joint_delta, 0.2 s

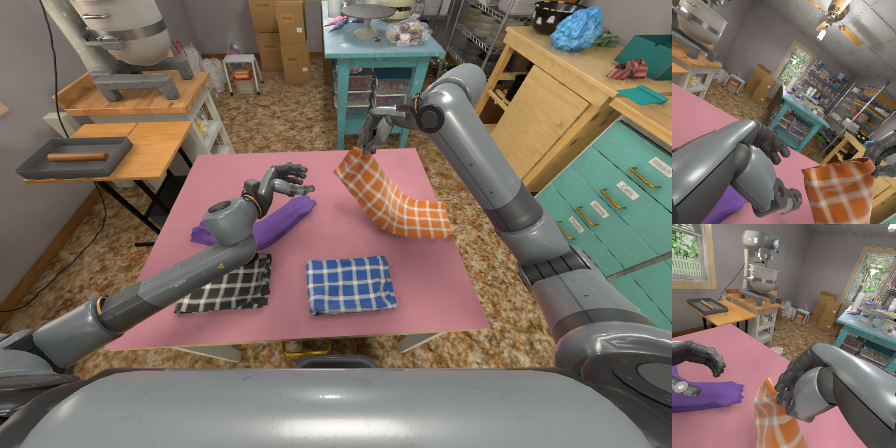R joints 38 39 -21 114 59 -77 38, 594 -74 354, -9 40 -91, 93 35 6, 0, tips 16 46 121, 24 55 124, 6 56 124, -13 51 121. L joints 10 57 -41 123 -14 -27 143, 553 80 290, 37 -87 -33, -92 -39 1, 46, tips 16 -16 124, 26 -77 125, 6 -78 125, -15 -78 121. Torso joints 635. Base. Head 0 54. Camera 123 0 695, 58 0 -81, 0 -100 0

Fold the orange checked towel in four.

R515500511467562498426500t506525486i499483493m500491496r500500500 L511510497495516515497500t500499500i500500500m500500500r500500500 B500500500 E500499
